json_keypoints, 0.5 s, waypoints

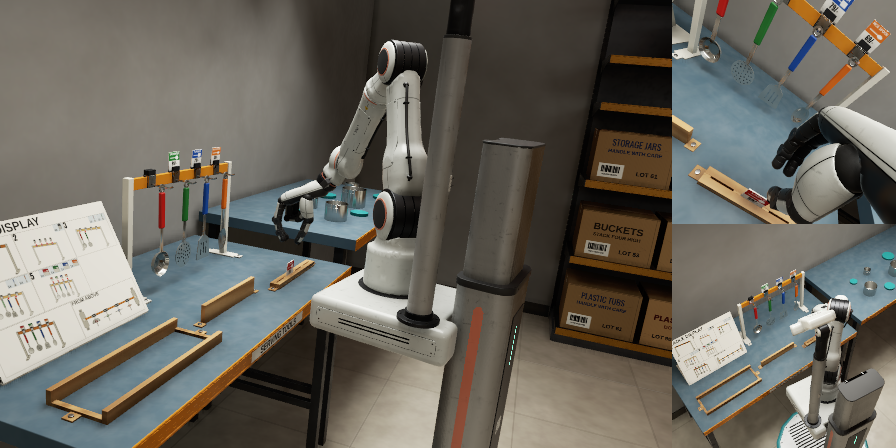R 500 -229 139, 4 2 -100, 99 15 5, 24, tips 21 44 176, 33 89 178, 9 89 178, -14 57 94, -31 56 84. Base. Camera -397 1226 595, 44 -87 -23, -87 -47 10
{"arm": {"points": [495.1, -231.8, 258.7, 478.4, -232.8, 137.8, 522.3, -226.0, 139.9], "thumb": [20.9, 43.7, 176.5], "index": [33.2, 89.5, 178.3], "middle": [9.2, 89.5, 177.8], "ring": [-14.4, 57.2, 93.9], "little": [-30.8, 55.9, 84.2]}, "base": [0.0, 0.0, 0.000]}

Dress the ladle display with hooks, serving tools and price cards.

{"arm": {"points": [489.6, -236.7, 211.6, 472.9, -238.7, 90.7, 517.0, -231.8, 92.8], "thumb": [20.9, 43.8, 176.5], "index": [33.0, 89.2, 178.4], "middle": [9.2, 89.7, 177.8], "ring": [-14.5, 57.1, 93.1], "little": [-29.6, 55.9, 83.7]}, "base": [-0.3, 0.2, 0.000]}
